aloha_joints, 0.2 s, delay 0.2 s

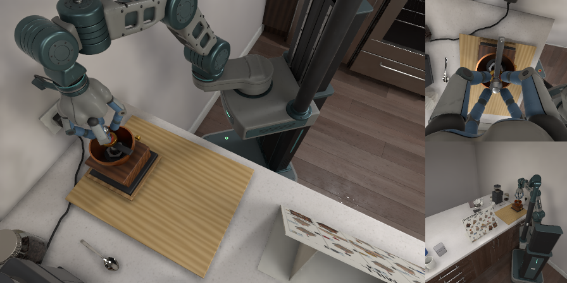R joints 6 -43 21 63 -2 97 -154, 549 231 1130, 0 0 -100, -97 -22 0, 34, tips 0 -27 157, 27 0 157, 0 27 157, -27 0 158. Torso joints 580. Base. Camera 377 648 1699, -13 -49 -87, -97 24 1
[0.099, -0.747, 0.366, 1.092, -0.034, 1.686, -2.686, 0.21, 0.000, -0.027, 0.157, 0.027, 0.000, 0.157, 0.000, 0.027, 0.157, -0.027, 0.000, 0.158, 0.580, 0.000, 0.000, 0.000]

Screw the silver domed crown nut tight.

[0.121, -0.776, 0.379, 1.075, -0.028, 1.690, -2.620, 0.03, 0.000, -0.013, 0.157, 0.014, 0.000, 0.157, 0.000, 0.014, 0.157, -0.013, 0.000, 0.157, 0.580, 0.000, 0.000, 0.000]
